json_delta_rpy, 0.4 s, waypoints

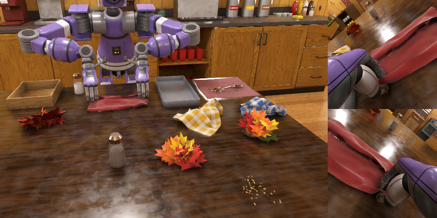R 500 -113 763, 1 1 -100, 100 6 1, 6, tips 16 38 122, 21 58 124, 4 61 124, -12 58 122. L 490 108 763, 1 0 -100, -100 4 -1, 7, tips 15 -37 122, 21 -59 124, 4 -61 124, -13 -58 122. Base. Camera 1669 21 1258, -89 15 -44, 17 99 0

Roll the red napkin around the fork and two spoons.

{"right": {"position": {"x": -0.6, "y": 0.0, "z": -3.1}, "rotation": {"roll": -0.8, "pitch": 0.4, "yaw": 0.0}, "grip": 0.21, "thumb": {"thumb_x": -0.6, "thumb_y": -8.5, "thumb_z": 1.9}, "index": {"index_x": -0.1, "index_y": 6.2, "index_z": 1.9}, "middle": {"middle_x": 0.0, "middle_y": 4.2, "middle_z": 1.8}, "ring": {"ring_x": 0.0, "ring_y": 7.4, "ring_z": 0.0}}, "left": {"position": {"x": -0.7, "y": 0.3, "z": -3.8}, "rotation": {"roll": -0.1, "pitch": 0.6, "yaw": -0.4}, "grip": 0.20, "thumb": {"thumb_x": 0.1, "thumb_y": 7.1, "thumb_z": 2.1}, "index": {"index_x": -0.1, "index_y": -5.3, "index_z": 2.1}, "middle": {"middle_x": 0.0, "middle_y": -4.2, "middle_z": 1.1}, "ring": {"ring_x": 0.0, "ring_y": -7.2, "ring_z": 0.0}}}
